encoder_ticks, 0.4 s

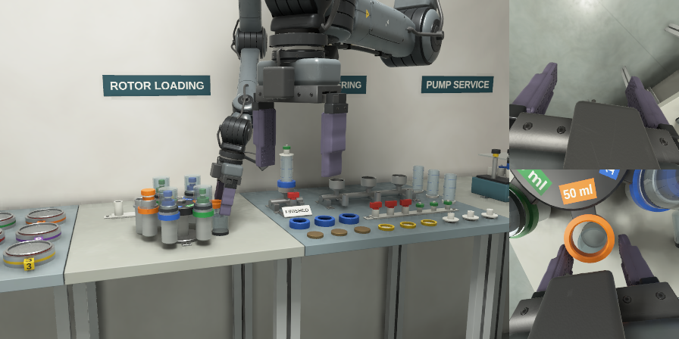R joints -34 26 -32 93 15 -46 58, 141 -249 73, 18 -10 -98, -48 -88 0, 63. L joints 13 2 4 87 6 -100 -10, 505 294 301, 0 0 -100, 0 -100 0, 94. Torso joints 757. Base. Camera 957 655 394, -71 -68 -18, -69 72 0
1667,2342,1681,3105,2221,1520,2706,63,2194,2071,2091,3040,2120,908,1930,94,757,0,0,2048

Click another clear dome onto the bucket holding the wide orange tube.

1697,2318,1685,3031,2200,1557,2711,34,2194,2071,2091,3040,2120,908,1930,94,757,0,0,2048
